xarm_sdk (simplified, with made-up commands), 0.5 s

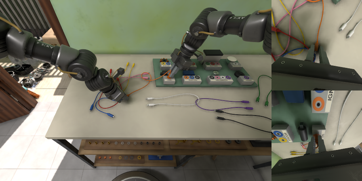R 632 -186 69, -9 34 -94, -97 -25 0, 11. L 521 58 15, 30 -41 -87, -81 -58 0, 17. Base. Camera 124 1 535, 64 0 -77, 0 -100 0
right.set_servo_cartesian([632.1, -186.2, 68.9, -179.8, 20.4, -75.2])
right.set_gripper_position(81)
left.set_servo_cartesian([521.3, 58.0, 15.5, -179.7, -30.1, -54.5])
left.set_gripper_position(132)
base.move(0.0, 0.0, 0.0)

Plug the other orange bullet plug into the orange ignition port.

right.set_servo_cartesian([632.3, -186.0, 65.7, -180.2, 19.9, -75.3])
right.set_gripper_position(1)
left.set_servo_cartesian([522.6, 58.8, 13.4, -179.7, -29.9, -54.5])
left.set_gripper_position(0)
